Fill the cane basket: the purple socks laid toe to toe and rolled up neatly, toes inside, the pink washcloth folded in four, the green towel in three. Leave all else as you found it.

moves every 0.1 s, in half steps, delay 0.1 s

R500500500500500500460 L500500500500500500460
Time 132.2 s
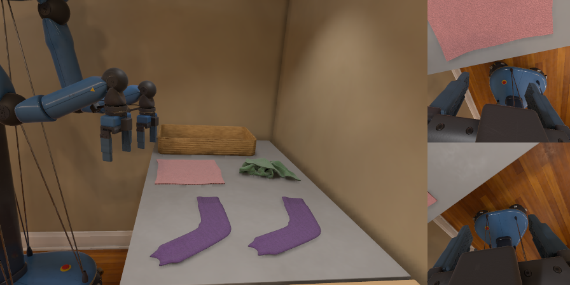C517 R429585473500600500472500404094e353552468 L435601554500600500472500404094e358561566

R506506495500508500460 L521500488499498498460
R517516485500522500460 L556498468498492492460
R528524479500532500460 L580498454499488487460
R530528475500536500470 L585500450499488487473
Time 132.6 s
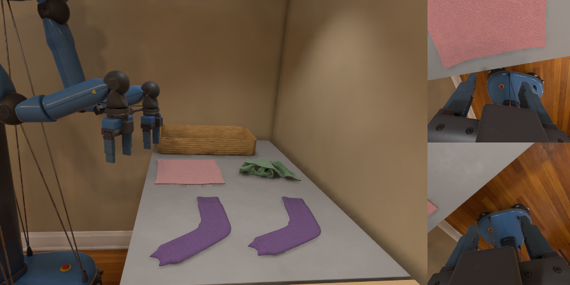C517 R431587472500600500465500406070e354551468 L441601550503600500475500403071e363560565

R529526476500538500500 L584500453499488487500
R527524477500540500500 L584498453498488486500
R525524478500540500500 L580496454498486486500
R526522479499538498500 L578496455498486486500
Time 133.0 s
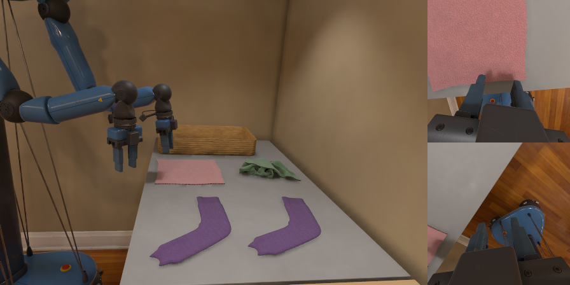C517 R438594465499600500436500423040e359549466 L462601538513599499485501401044e376555560

R523522483499532498500 L571498458497488488500
R521520484499526498500 L565498464498492490500
R518518483500522500500 L558498469498494490500
R517514485500520500500 L552498469498494492500
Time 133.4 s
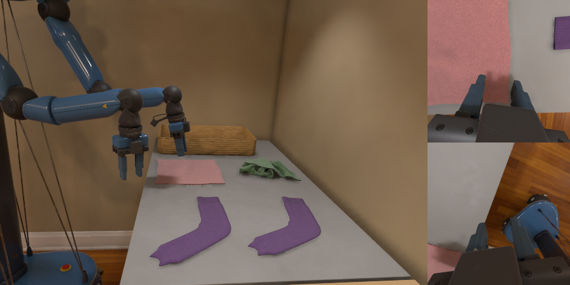C517 R443599462500600500420500440040e363546464 L477601530521598499493501400044e387548555

R511508491500514500500 L535498480497496495500
L514498491498498496500
R500500500 L502498499
R498498501499500498500
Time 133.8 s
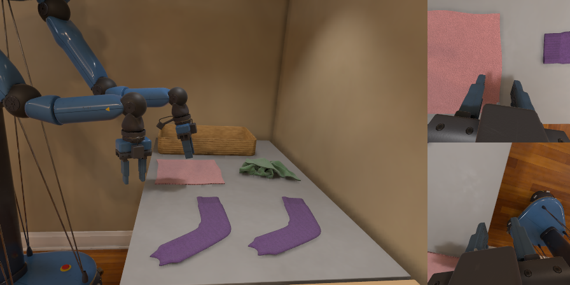C517 R445601460499600500415499447040e365544463 L483601526524597499496500400044e393544552

hold
hold
hold
B502500500
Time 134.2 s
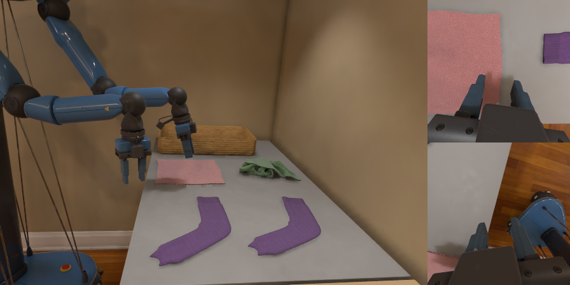C517 R445600460500600500415500447040e365544463 L483600526524597499496500400044e393544552

R500500500 B505500500
B508500500
B510500500
B512500500
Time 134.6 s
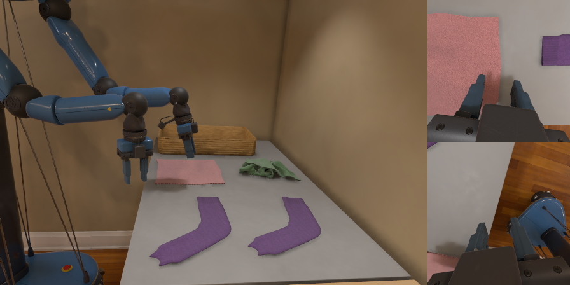C517 R447600459500600500415500447040e367544463 L485600526525597499496500400044e395544551

B515500500
B517500500
B519500500
B520499500
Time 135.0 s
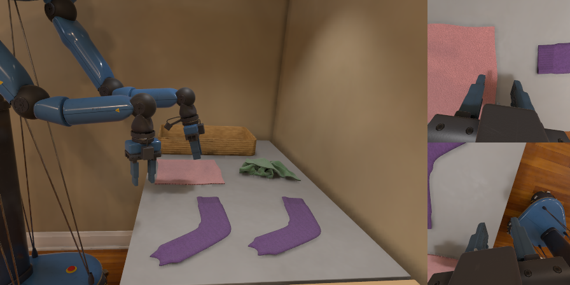C517 R454600457500600500415500447040e373544461 L492600524524597499496500400044e401544550

B522499500
B524500500
B526500500
B528500500
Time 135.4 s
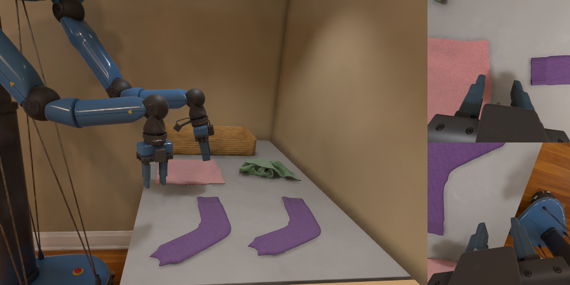C517 R463600454500600500415500447040e382544458 L501600521524597499496500400044e410544547

B529500500
B530500500
B531499500
B532499500
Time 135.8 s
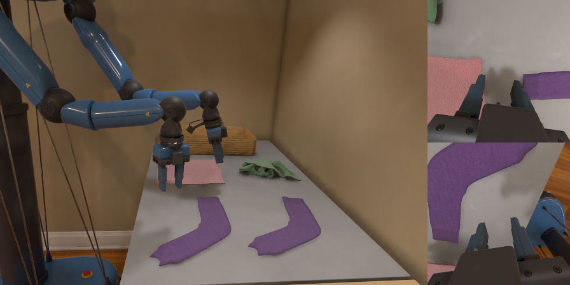C517 R476601451500600500415500447040e394544455 L514601517524597499496500400044e422544543

B533500500
B533500500
B533500500
B533500500
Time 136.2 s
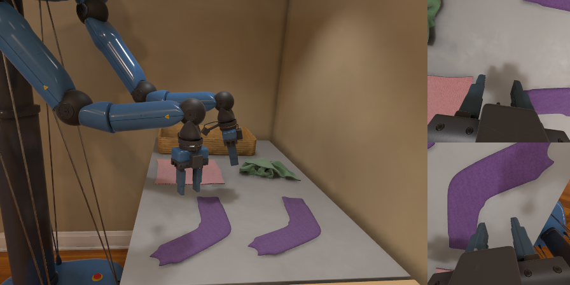C517 R490601446500600500415500447040e408544450 L528601513524597499496500400044e436544539

B534500500
B534499500
B533499500
B532499500
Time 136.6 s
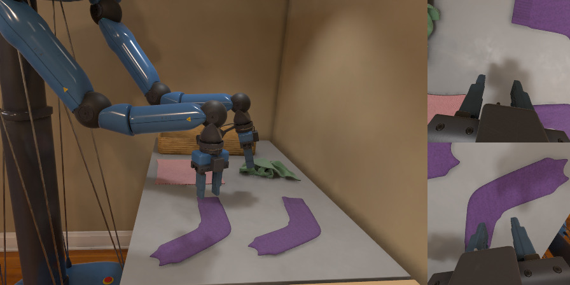C517 R504601442500600500415500447040e422544446 L542601509524597499496500400044e450544535

B532500500
B531500500
B529500500
B528500501
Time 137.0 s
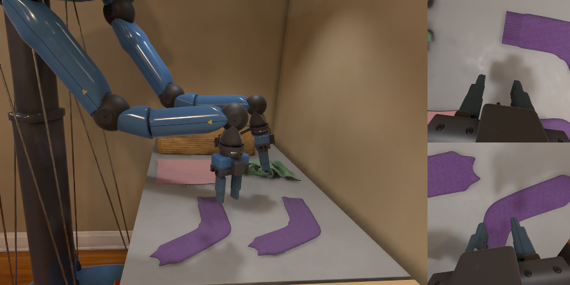C517 R516601438500600500415500447040e436544442 L554601505524597499496500400044e464544530

B527500501
B526499500
B524499499
B522500500
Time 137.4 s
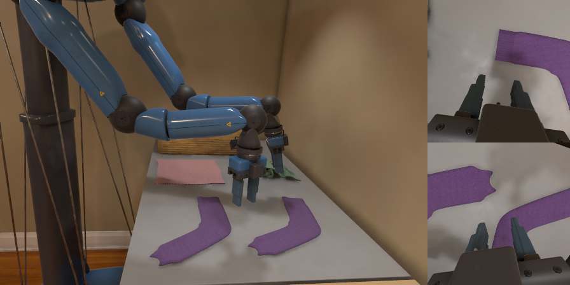C517 R529601435500600500416500446040e447544439 L567601501524597499496500400044e475544527

B520500500
B518500500
B516500500
B514500500
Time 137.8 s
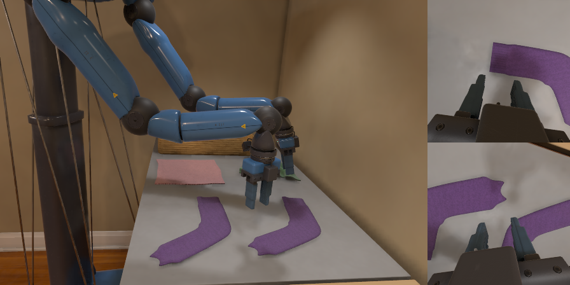C517 R537601432500600500416500446040e456544436 L575601499524597499496500400044e484544524

B511500500
B509500500
R498498501 B507500500
hold
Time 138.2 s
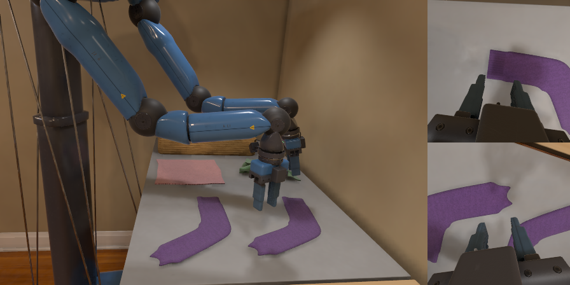C517 R541601431500600500416500447040e461544435 L579601497524597499496500400044e489544523

hold
hold
hold
hold
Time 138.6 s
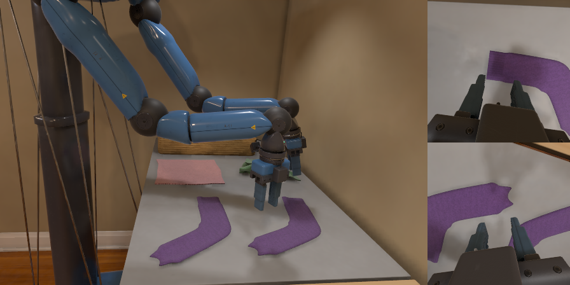C517 R542600431500600500416500446040e462544434 L580600497524597499496500400044e489544523

hold
hold
R500504500 L500504500
R498514501e500516500 L498514501e500516500
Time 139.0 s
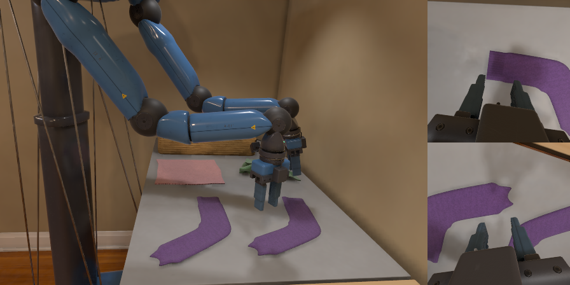C517 R542601431500600500416500446040e462544434 L580601497524597499496500400044e489544523

R498528501e500532500 L498528501e500532500
R500534500e500540500 L500534500e500540500
R502528499e500530500 L502528499e500530500
R500514500e500516500 L502514499e500516500
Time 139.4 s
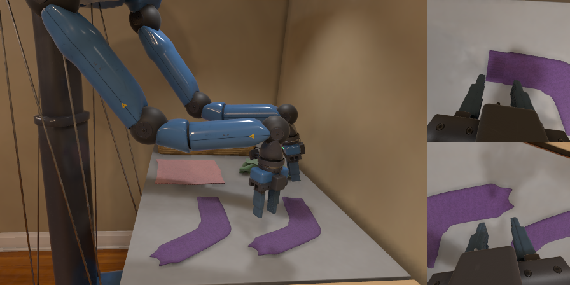C517 R542607431500600500416500446040e462550434 L580607497524597499496500400044e489550523

hold
L498498501
hold
hold
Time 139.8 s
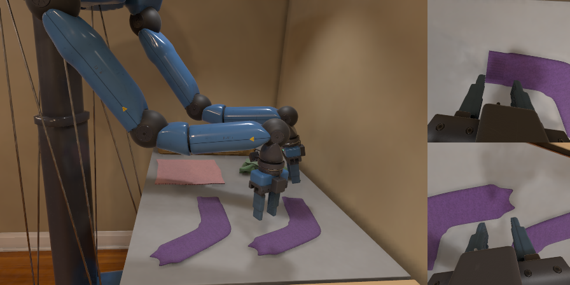C517 R542608431500600500416500446040e462552434 L580608497524597499496500400044e490552523

R504518498 L502518499
R505536497 L504536498
R507542497 L505542497
R506542495 L506540499
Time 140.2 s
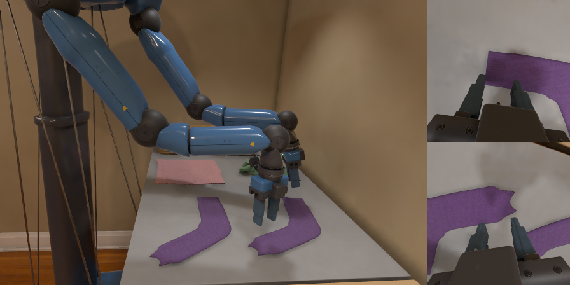C517 R542613431500600500416500446040e462551434 L580613497524597499496500400044e490551523

R505542496 L504538500
R504540498 L504538500
R505540497 L505540497
R505540497 L505540497
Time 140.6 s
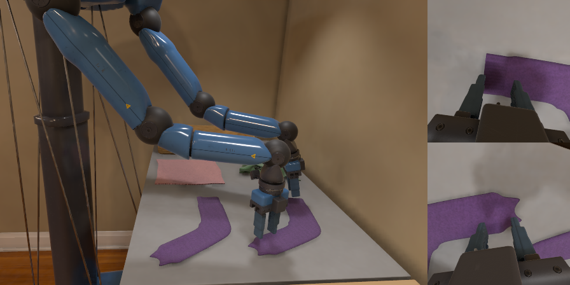C517 R544622430500600500416500446040e465549434 L582622497524597499496500400044e493549522

R505540496 L505540497
R507536497 L506536499
R504524498 L503520501
L498508501
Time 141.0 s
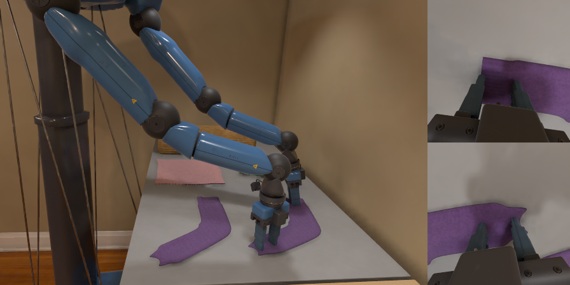C517 R545630429500600500416500446040e469545433 L583629496525597499496500400044e498544520

hold
hold
hold
R502508504501500502490 L497508495501500502490
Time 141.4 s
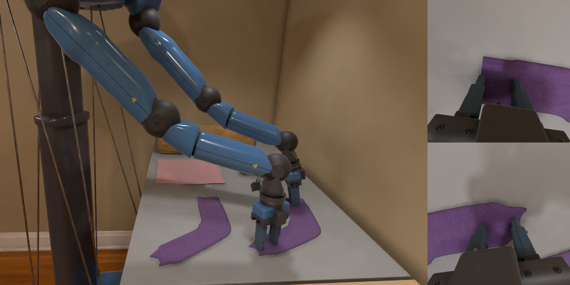C517 R545630429501600500416500447040e470545433 L583629496525597499496500400044e498544520

R507508506501500502490 L499508487500500500490
R510506507500500500490 L500508485498500501490
R510506508 L498508486499500503490
R510506508499500503490 L497508484501500502490
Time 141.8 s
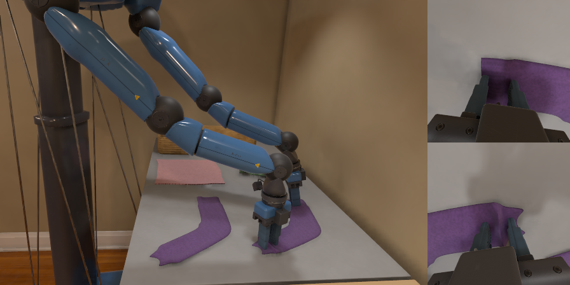C517 R547630430501600500415501447030e472543433 L583629494525597499496500400034e499542519

R510506508499500503490 L497508484500500500490
R507506506500500500490 L498508490498500501490
R501506502500500500490 L498508496498500501490
R498506501500500500491 L497508499500500500490
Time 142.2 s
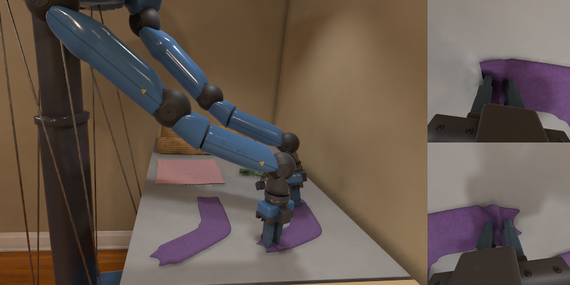C517 R549630431500600500415500447012e476538434 L583629492525597499496500400024e500541517

R498506501501500502495 L497508499501500502490
R498506501501500502495 L497508499499500503492
R497504499500500500495 L497504499498500501493
R493484494 L494486496500500500493
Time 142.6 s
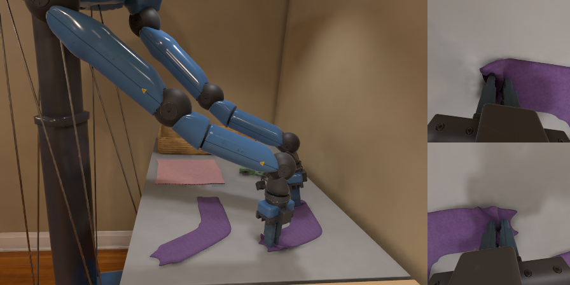C517 R549630431500600500415500447010e477537434 L583629492525597499496500400014e500540517

R488462492 L490464492500500500493
R485448491 L489448490
R480434489 L481436491500500500495
R474422488501498502490 L474424492
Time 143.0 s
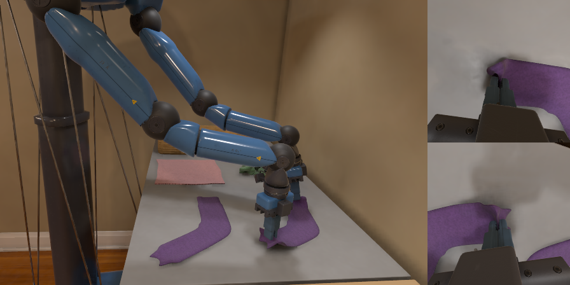C517 R547622430501600500415500447004e469546434 L581621490525597499496500400003e494547518

R468428493499494503500 L457430502500494504500
R461444502499486503500 L440446514499486512500
R460464514501478502500 L427468529499478516500
R464482521500474500500 L421486543498472519500
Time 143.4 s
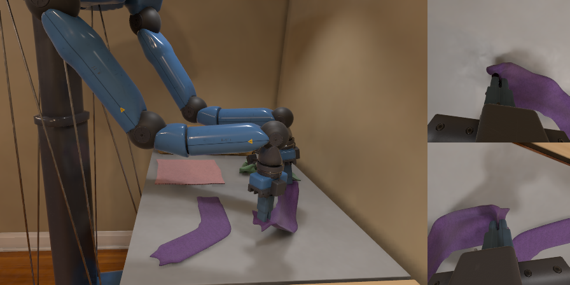C517 R540608429500600500419500441004e461552433 L571607491520598500503499400003e486554521

R470492525500472500500 L419496553497472521500
R473496528501474502500 L420498556498474521500
R475498531501478502500 L423498557499476518500
R478500530500480500500 L427500558499478516500
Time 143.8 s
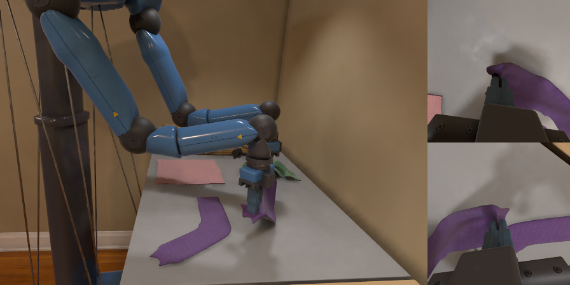C517 R534606434500600500431500428004e455557435 L555606501508600501520499402003e476560526

R485500520500486500500 L449500541499484512500
R493498510 L477500517
hold
L500502500
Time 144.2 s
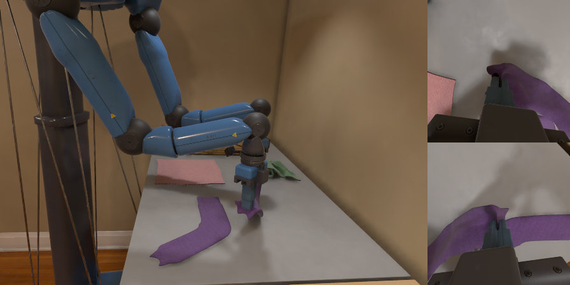C517 R531606438500600500439500421004e452559437 L545606509500600500531500405003e469564531

R502502499500498500500
R500500500
hold
hold
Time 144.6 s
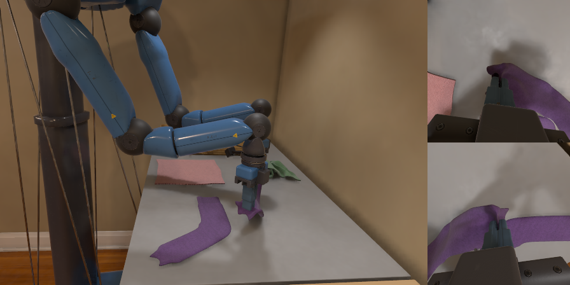C517 R531606438500600500439500421004e452559437 L545606509500600500531500405003e469564531

L499500503
hold
hold
hold
hold
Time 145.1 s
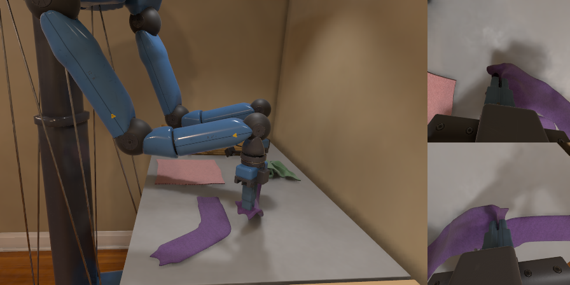C517 R531606438500600500439500421004e452559437 L545606510500600500531500405003e469564531

hold
B498497496
B491490486
B483481474
B477474465
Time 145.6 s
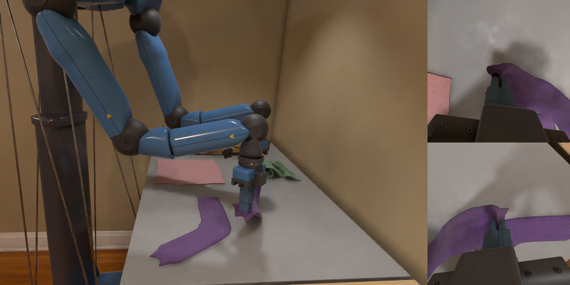C517 R527607433499600499437499423004e449558435 L543607504499600499528500404003e468564528

B475471461
B477473464
L498498501 B484480473
B492491487
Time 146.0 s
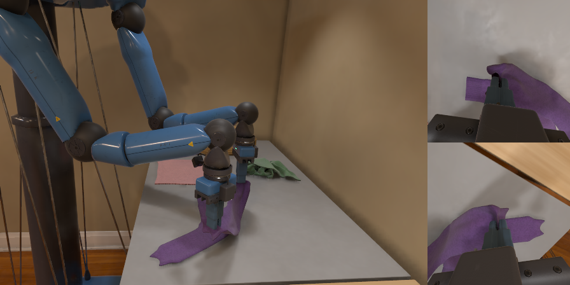C517 R504606410501600501429501430004e429559422 L528605479501600501518501402003e458564513

hold
hold
hold
hold
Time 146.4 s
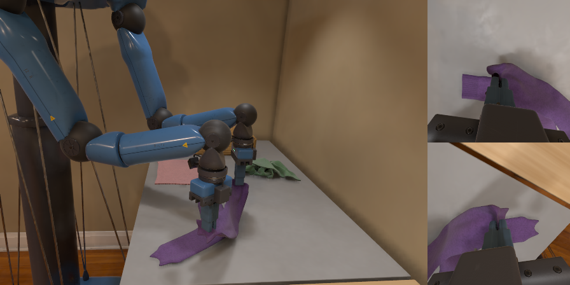C517 R503606410500600500428500431004e424559420 L528606478500600500517500401003e456564510

hold
hold
hold
hold
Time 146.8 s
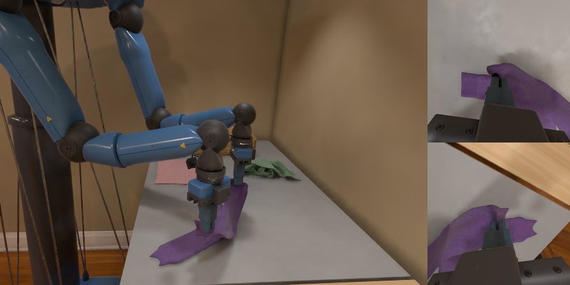C517 R502606408500600500428500431004e424559420 L527606477500600500516500401003e456564510

hold
hold
R494534501 L493534499
R484568503 L486568502
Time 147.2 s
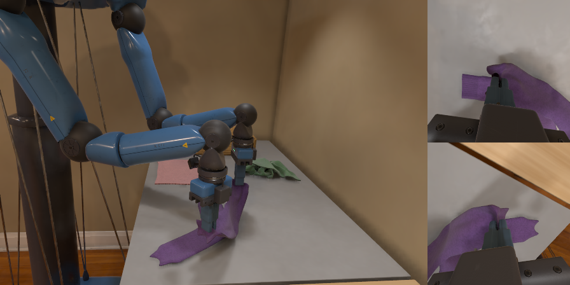C517 R504607409500600500428500431004e425559420 L528607478500600500517500401003e456564510

R464570512 L469570510
R447552520 L452552515
R432534525 L434534524
R424520526 L424520526
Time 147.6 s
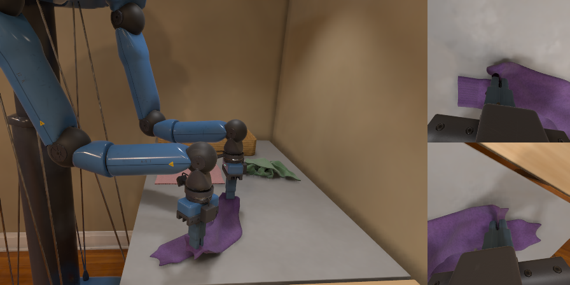C517 R494621412500600500428500431004e417563421 L519621480500600500517500401003e449567513

R429520524 L429520524
R442528518500500500537 L443528520500500500540
R468532508 L468532512501500502540
R489530501 L492530506501500502540
